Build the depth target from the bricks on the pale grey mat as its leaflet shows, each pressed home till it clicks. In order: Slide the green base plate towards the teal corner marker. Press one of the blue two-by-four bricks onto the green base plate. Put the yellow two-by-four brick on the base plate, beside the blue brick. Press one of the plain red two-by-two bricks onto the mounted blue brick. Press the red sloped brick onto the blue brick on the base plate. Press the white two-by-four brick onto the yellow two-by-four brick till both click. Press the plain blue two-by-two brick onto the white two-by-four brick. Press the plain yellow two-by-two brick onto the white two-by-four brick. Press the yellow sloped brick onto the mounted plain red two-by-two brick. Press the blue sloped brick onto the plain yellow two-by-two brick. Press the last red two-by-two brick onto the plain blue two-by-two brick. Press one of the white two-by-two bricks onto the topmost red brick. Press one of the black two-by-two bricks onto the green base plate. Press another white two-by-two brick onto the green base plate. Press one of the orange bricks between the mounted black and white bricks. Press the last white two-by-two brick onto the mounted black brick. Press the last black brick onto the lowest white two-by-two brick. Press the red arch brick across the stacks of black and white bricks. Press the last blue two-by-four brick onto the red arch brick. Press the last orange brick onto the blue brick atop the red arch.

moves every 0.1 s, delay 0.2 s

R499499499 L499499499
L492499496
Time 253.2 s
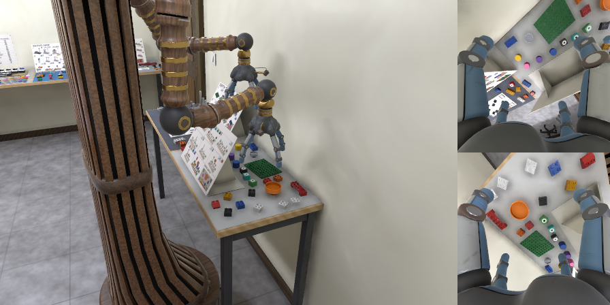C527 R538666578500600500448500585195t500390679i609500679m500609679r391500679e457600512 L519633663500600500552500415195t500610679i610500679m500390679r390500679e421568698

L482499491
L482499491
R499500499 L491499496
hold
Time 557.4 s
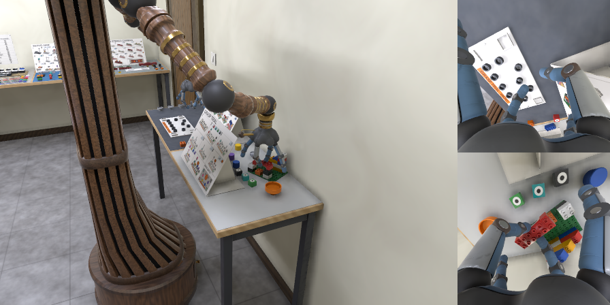C527 R541691609498600499564502577024t500478678i617500676m500522678r384500677e492586526 L439686794500600500571500571040t500530679i646500657m500470678r354500657e359548789

R497509507501501499500
R499508501
R500505499
hold
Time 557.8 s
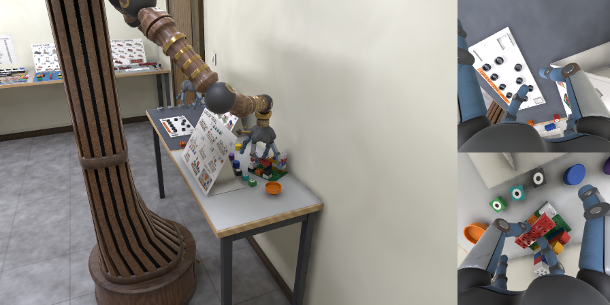C527 R539694616499600499568502574024t500478678i617500676m500522678r384500677e492589531 L439686794500600500571500571040t500530679i646500657m500470678r354500657e359548789

hold
R499500499
hold
hold
hold
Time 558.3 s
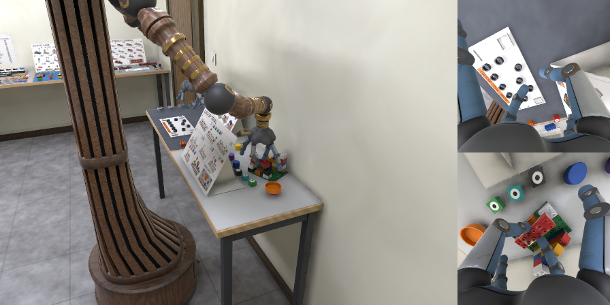C527 R539695616499600499567501574024t500478678i617500676m500522678r384500677e492590531 L439686794500600500571500571040t500530679i646500657m500470678r354500657e359548789

R499500498
R499501498
R499503499
R499504499
R500504499
R500505499
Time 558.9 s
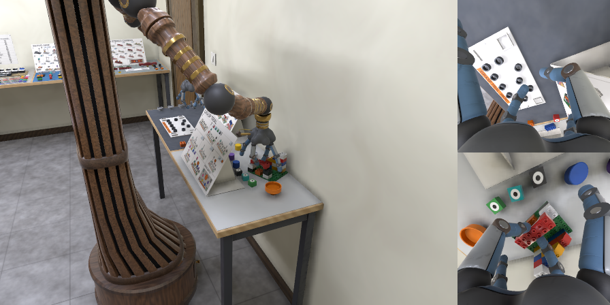C527 R539696616499600499567501574024t500478678i617500676m500522678r384500677e492590531 L439686794500600500571500571040t500530679i646500657m500470678r354500657e359548789

R499506499e504499505
R499506498500500500500e504499505
R499509498
R499511499
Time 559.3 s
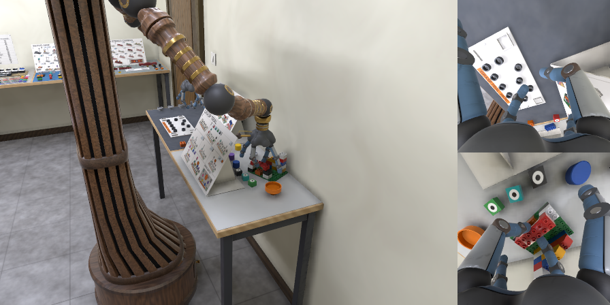C527 R539698616499600499567501574024t500478678i617500676m500522678r384500677e492590532 L439685794500600500571500571040t500530679i646500657m500470678r354500657e359548789

R499510498
hold
hold
R499505498 L498499505
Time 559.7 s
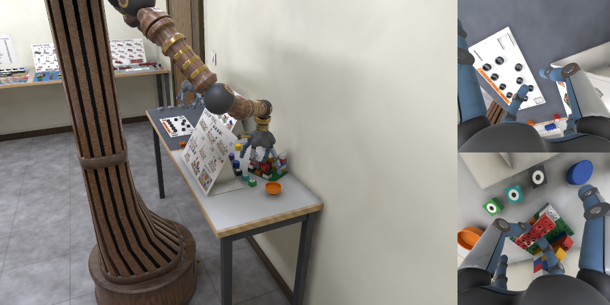C527 R539699616499600499567501574024t500478678i617500676m500522677r384500677e492590532 L438686794500600500571500571040t500530679i646500657m500470678r354500657e359548789

R499502498t500524486i499500501m500467479 L494498512
R499501499t500508496i499500500m500488494 L491498520
R499499499t500499500i500500499m500499500 L488498525
Ri501500500m500501500 L488498524
